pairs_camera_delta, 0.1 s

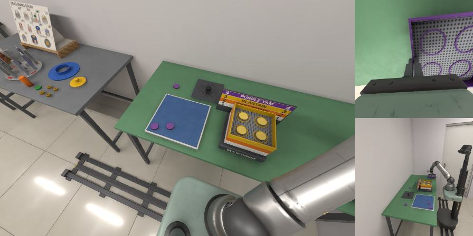R 754 262 580, -1 56 83, 91 34 -23, 3. Base. Camera 687, 0 -56 -83

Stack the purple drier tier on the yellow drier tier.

position x=-27 y=-35 z=-25 rotation rx=-0.1 ry=+0.2 rz=-0.1 grip=-3
